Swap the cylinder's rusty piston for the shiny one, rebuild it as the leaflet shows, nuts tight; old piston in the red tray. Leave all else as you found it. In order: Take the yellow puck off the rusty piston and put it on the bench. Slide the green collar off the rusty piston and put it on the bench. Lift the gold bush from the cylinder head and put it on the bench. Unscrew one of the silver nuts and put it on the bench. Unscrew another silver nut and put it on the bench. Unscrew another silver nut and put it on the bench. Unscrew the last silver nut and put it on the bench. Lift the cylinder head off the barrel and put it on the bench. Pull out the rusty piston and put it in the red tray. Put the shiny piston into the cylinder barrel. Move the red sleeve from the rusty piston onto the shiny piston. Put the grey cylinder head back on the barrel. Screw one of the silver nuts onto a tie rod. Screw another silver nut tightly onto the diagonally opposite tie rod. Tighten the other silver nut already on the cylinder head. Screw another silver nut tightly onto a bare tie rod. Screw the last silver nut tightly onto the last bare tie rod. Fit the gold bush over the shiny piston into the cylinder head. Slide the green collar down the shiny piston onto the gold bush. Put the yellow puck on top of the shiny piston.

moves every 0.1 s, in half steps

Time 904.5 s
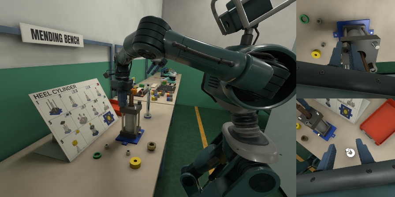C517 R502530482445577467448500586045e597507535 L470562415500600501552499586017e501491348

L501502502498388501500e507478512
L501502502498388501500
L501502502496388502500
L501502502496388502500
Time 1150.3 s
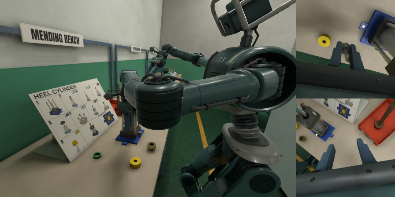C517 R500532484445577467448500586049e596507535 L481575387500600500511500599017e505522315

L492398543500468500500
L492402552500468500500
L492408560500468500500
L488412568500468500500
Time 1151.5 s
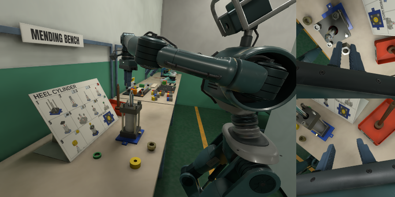C517 R500532484445577467448500586049e596507534 L474543430500600499441500581017e501499361

L497562512500480500500
L500540504500488500500
L501518502
L500506500
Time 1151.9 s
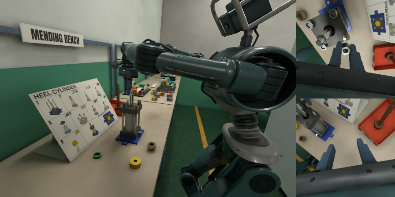C517 R500532484445577467448500586049e596507535 L474550431500600500434500576017e500504362

hold
hold
L502510499
L501524497
L501538497
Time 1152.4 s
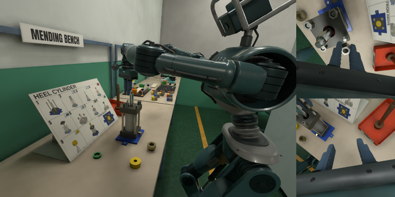C517 R500532484445577467448500586049e596507535 L474553431500600499435500576017e500505361

L501542497
L501536497
L499526498
L500520500
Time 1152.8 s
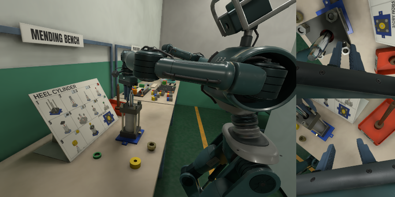C517 R500532484445577467448500586049e596507535 L474560431500600499435500576017e499509360

L501518502
L501510502
hold
hold
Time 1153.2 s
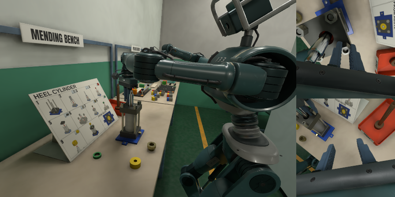C517 R500532484445577467448500586049e596507534 L474562430500600499434500576017e499510360

L501506502500546500500
L501506502502592499500
L501506502499612498500
L501504502499614498500
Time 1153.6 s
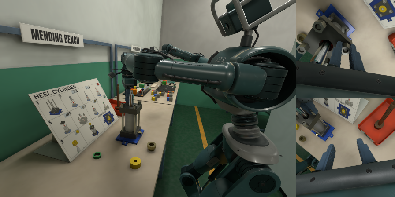C517 R500532484445577467448500586049e596507535 L474562430499600500482500598017e499510360

L501504502499616498500
L501504502499614498500
L501504502499614498500
L501504502499614498500
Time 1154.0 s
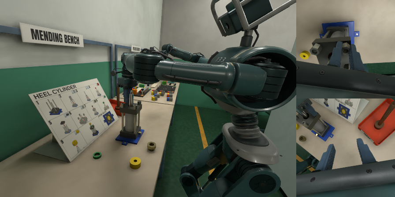C517 R500532484445577467448500586049e596507535 L474562431499600501561500579017e499510360

L500504500497614499500
L500504500497614499500
L500504500497616499500
L500504500497614499500
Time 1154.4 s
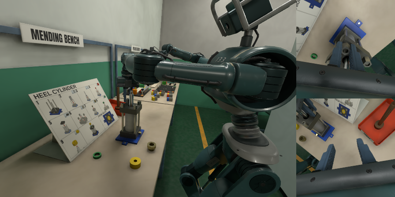C517 R500532484445577467448500586049e596507535 L474562431499600501600500508017e499511359

L500504500497614499500
L500504500496614500500
L498504501496614500500
L498504501497614499500
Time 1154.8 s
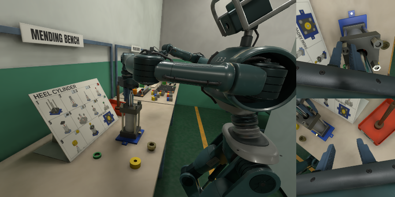C517 R500532484445577467448500586049e596507535 L474562431500600501572501431017e499511360

L498504501498614501500
L498504501498614501500
L498504501498614501500
L498504501498614501500
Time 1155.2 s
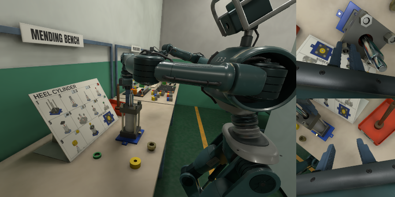C517 R500532484445577467448500586049e596507535 L475562431501600501497501400017e499511360

L498504501498614501500
L498502501498608501500
L499502503498568501500
L499502503498526501510
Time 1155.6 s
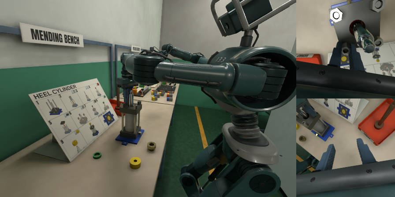C517 R500532484445577467448500586049e596507535 L474562430501600501433501425017e499511360

L499500503
L498498501498492501500
L500496500499454503500
L500498500501412502500
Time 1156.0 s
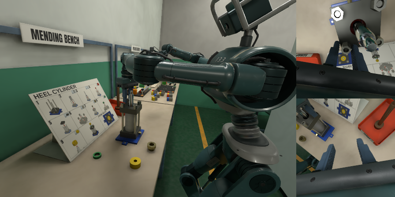C517 R500532484445577467448500586049e596507535 L474562431500600500443500418027e499511360

L500500500500392500500
L500500500500388500500
L500500500500388500500
L500500500501386502500
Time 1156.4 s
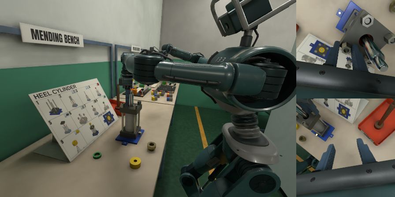C517 R500532484445577467448500586049e596507535 L474562431500600500521500402027e499511360

L500500500501386502500
L500500500501388502500
L499500498500388500500
L499500498500388500500
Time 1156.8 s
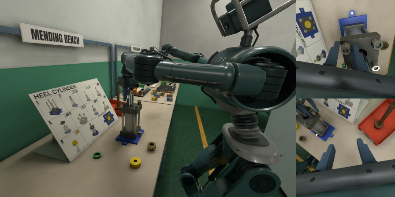C517 R500532484445577467448500586049e596507535 L474562431500600500581500441027e499511360

L500500500501388502500
L501500502501386502500
L500500500501386502500
L500500500500388500500
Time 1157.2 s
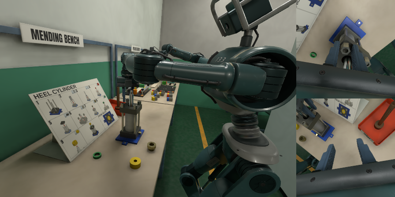C517 R500532484445577467448500586049e596507535 L474562431500600500595500531027e499511360

L500500500500388500500
L500500500501386502500
L500500500501388502500
L500500500501388502500
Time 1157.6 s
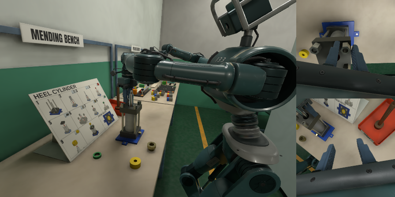C517 R500532484445577467448500586049e596507535 L474562431500600500541500591027e499511360

L500500500500388500500
L500500500500394500500
L500500500500434500500
L500500500500476500500
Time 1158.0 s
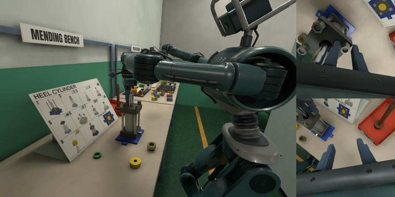C517 R500532484445577467448500586049e596507535 L474562431500600500472500596027e499510360

L500500500500496500500
L500500500500500500473
hold
hold
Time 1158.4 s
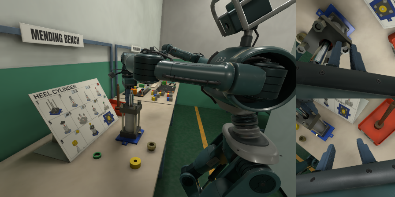C517 R500532484445577467448500586049e596507535 L474562430500600500471500596018e499510360

hold
hold
hold
L499500503500542500500
L499500503500584500500
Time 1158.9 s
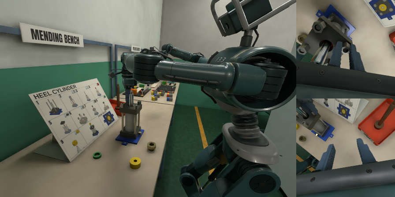C517 R500532484445577467448500586049e596507535 L474562430500600500482500598017e499510360

L501500502500602500500
L501500502500604500500
L501500502499604498500
L501500502499604498500
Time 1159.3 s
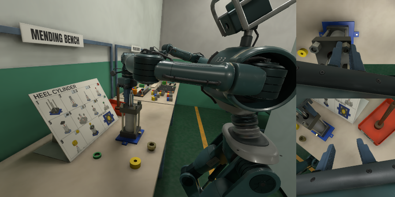C517 R500532484445577467448500586049e596507535 L474562431499600500555500583017e499511360

L500500500499602498500
L500500500499604498500
L500500500499604498500
L500500500497604499500
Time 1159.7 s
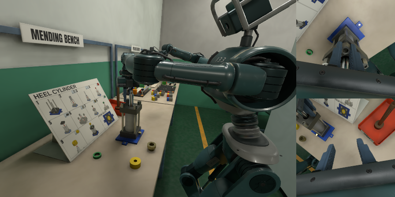C517 R500532484445577467448500586049e596507535 L474562431499600501595500531017e499511359

L500500500497604499500
L498500501497602499500
L498500501497602499500
L498500501497602499500
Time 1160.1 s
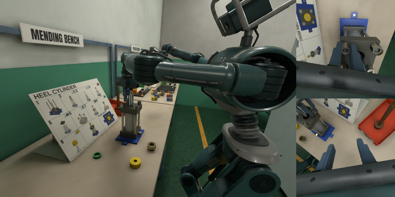C517 R500532484445577467448500586049e596507535 L474562431500600501585501448017e499511360

L498500501497602499500
L498500501497602499500
L498500501497602499500
L498500501498604501500
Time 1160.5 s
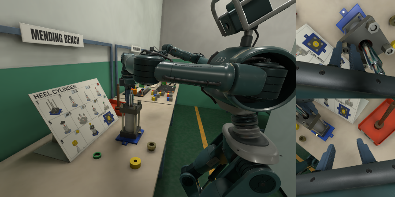C517 R500532484445577467448500586049e596507535 L474562431500600501526501403017e499511360

L498498501498604501500
L498498501497602499500
L498498501498602501500
L498498501498596501500
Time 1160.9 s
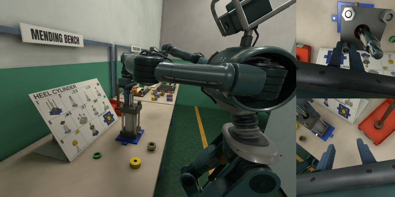C517 R500532484445577467448500586049e596507535 L474562430500600501452501412017e499512360

L499498503498560501500
L499498503498522501510
L498500501
L498502501498492501500
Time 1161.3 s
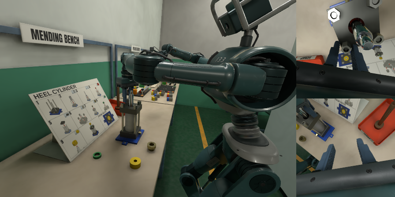C517 R500532484445577467448500586049e596507535 L474562431500600500430500429027e499511360

L497502499500452500500
L500500500500412500500
L500500500500392500500
L500500500500388500500
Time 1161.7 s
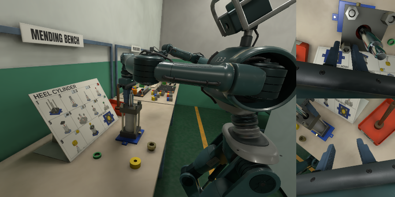C517 R500532484445577467448500586049e596507535 L474562431500600500477500403027e499511360

L500500500501386502500
L500500500501388502500
L500500500500388500500
L500500500500386500500
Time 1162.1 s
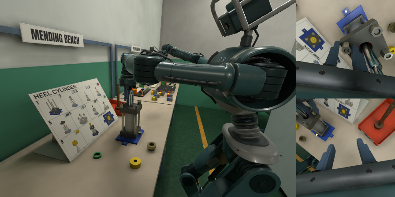C517 R500532484445577467448500586049e596507535 L474562431500600500557500418027e499511360

L500500500500386500500
L500500500501388502500
L500500500501388502500
L500500500500388500500
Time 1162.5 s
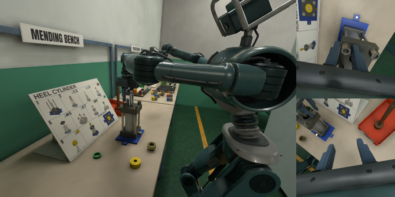C517 R500532484445577467448500586049e596507535 L474562431500600500599500487027e499511360

L500500500500386500500
L500500500501388502500
L500500500501388502500
L499500498500388500500
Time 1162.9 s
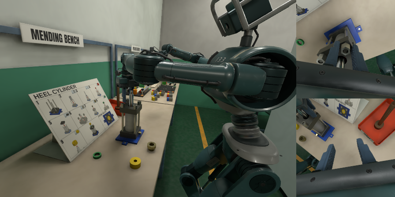C517 R500532484445577467448500586049e596507535 L474562431500600500576500565027e499511360

L500500500500386500500
L500500500500386500500
L500500500501388502500
L500500500501396502500
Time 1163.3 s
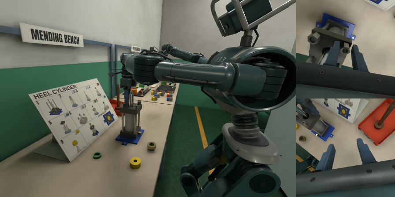C517 R500532484445577467448500586049e596507535 L474562431500600500502500600027e499511360

L500500500500434500500
hold
L500500500500496500500
L500500500500500500473
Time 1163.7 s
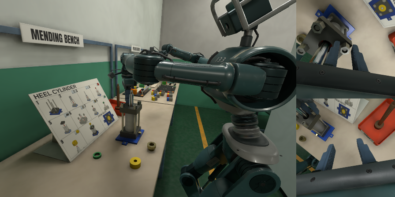C517 R500532484445577467448500586049e596507535 L474562431500600500473500596027e499511360

hold
hold
hold
hold
hold
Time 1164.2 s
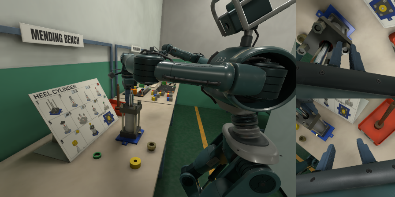C517 R500532484445577467448500586049e596507534 L474562430500600500473500596017e499511360

L501500502500546500500
L501500502500592500500
L501500502500612500500
L501500502499614498500
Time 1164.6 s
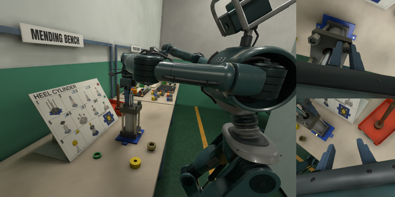C517 R500532484445577467448500586049e596507535 L474562431500600500526500596017e499511360

L501500502499612498500
L500500500499612498500
L500500500499612498500
L500500500499612498500
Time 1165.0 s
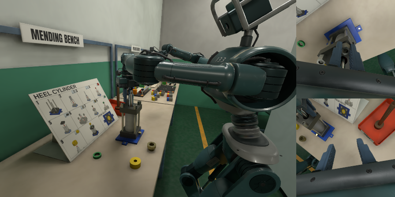C517 R500532484445577467448500586049e596507535 L474562431500600501589500545017e499511360

L500500500497612499500
L497500499497614499500
L497500499497614499500
L497500499497612499500
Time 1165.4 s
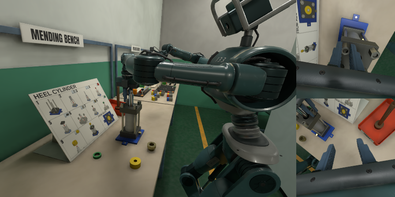C517 R500532484445577467448500586049e596507535 L474562431500600501593500463017e499512360

L497500499497612499500
L497498499497612499500
L496498500498612501500
L496498500498612501500
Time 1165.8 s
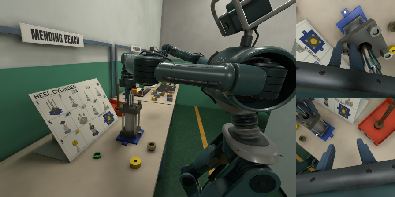C517 R500532484445577467448500586049e596507535 L475562431500600501535501407017e499512360

L496498500498612501500
L496498502498612501500
L495498502498612501500
L495498502498606501500
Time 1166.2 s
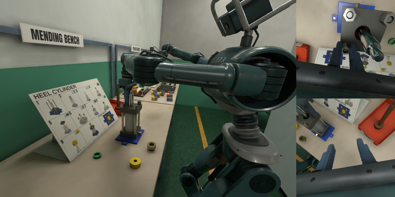C517 R500532484445577467448500586049e596507534 L475562430501600501454501411017e499512360

L495498502498566501500
L495498502498524501510
hold
L499500503
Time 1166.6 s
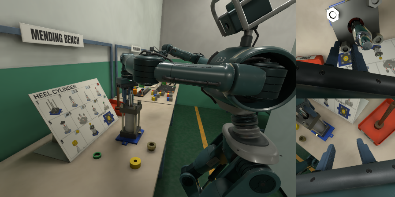C517 R500532484445577467448500586049e596507535 L474562431500600500430500429027e499512360

hold
hold
hold
L500502500500492500500
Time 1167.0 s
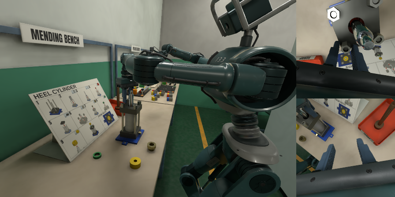C517 R500532484445577467448500586049e596507535 L474562431500600500431500428027e499512360

L500502500500454500500
L500500500500412500500
L500500500501392502500
L500500500501386502500
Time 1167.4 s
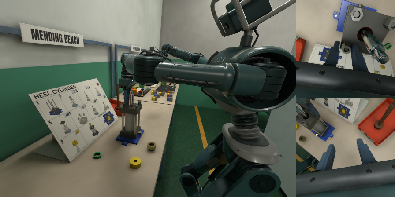C517 R500532484445577467448500586049e596507535 L474563431500600500488500401027e499512360

L499500498500386500500
L500500500500388500500
L501500502501388502500
L500500500501388502500
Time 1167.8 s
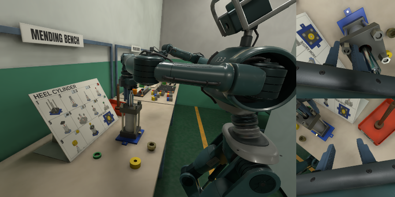C517 R500532484445577467448500586049e596507535 L474563431500600500566500425027e499512360

L499500498501388502500
L500500500500388500500
L500500500500388500500
L500500500501388502500
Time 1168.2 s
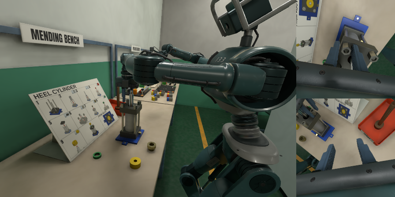C517 R500532484445577467448500586049e596507535 L474563431500600500600500498027e499512361

L500500500501388502500
L500500500501386502500
L500500500500386500500
L500500500500388500500
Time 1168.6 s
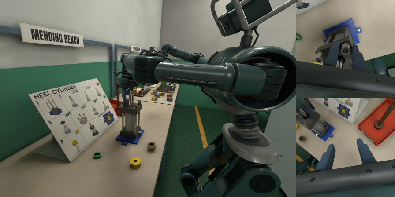C517 R500532484445577467448500586049e596507535 L474563431500600500568500573027e499512360

L500500500501388502500
L500500500501388502500
L500500500501388502500
L500500500500394500500
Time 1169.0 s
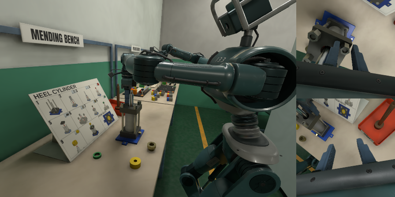C517 R500532484445577467448500586049e596507535 L474563431500600500492500600027e499512360

L500500500500434500500
L500500500500476500500
hold
L500500500500500500473
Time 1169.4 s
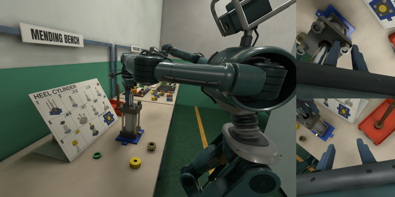C517 R500532484445577467448500586049e596507535 L474563431500600500472500596026e499511360

hold
hold
hold
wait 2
L501500502500544500500
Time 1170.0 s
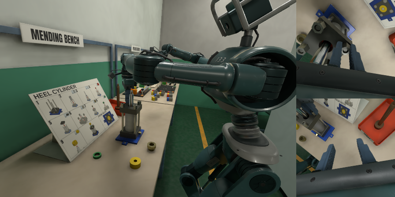C517 R500532484445577467448500586049e596507534 L474563430500600500472500596017e499511360

L501500502500586500500
L501500502500602500500
L501500502499602498500
L501500502499604498500
